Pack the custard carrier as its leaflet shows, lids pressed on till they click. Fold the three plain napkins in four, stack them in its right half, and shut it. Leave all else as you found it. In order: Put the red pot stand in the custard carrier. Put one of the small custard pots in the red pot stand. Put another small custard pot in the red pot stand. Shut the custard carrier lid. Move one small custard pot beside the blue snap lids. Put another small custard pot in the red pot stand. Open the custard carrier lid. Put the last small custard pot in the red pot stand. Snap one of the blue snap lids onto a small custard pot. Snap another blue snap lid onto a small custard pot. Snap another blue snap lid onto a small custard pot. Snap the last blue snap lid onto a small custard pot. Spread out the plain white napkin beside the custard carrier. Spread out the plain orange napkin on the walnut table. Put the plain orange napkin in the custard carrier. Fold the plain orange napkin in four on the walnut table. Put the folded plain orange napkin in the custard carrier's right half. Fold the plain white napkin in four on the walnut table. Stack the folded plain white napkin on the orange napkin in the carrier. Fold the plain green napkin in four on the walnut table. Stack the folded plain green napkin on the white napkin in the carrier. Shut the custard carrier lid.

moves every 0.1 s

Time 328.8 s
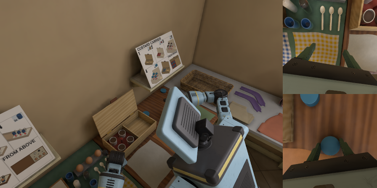C540 R552777510465593515539500592059e648715501 L467749375487598517578500562091e470718292

R497478496
R494476493500499500500
R491474489500497500500
R488474485500497500500
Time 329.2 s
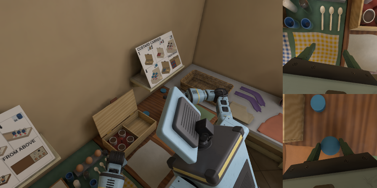C540 R550766507465593514537500593059e647712502 L467748375487598517578500562091e470718292

R485475483500497500500
R480478480500496500500e480489503
R477482478500496500500e475488503
R473488476500496500500e472491502
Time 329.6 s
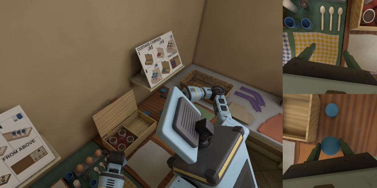C540 R541756498464593512532500595059e638707503 L467748375487598517578500562091e470718292

R470492475500496500500e467493501
R468495473500496500500e465494500
R467496473500496500500e463495498
R467497473500497501500e464494496
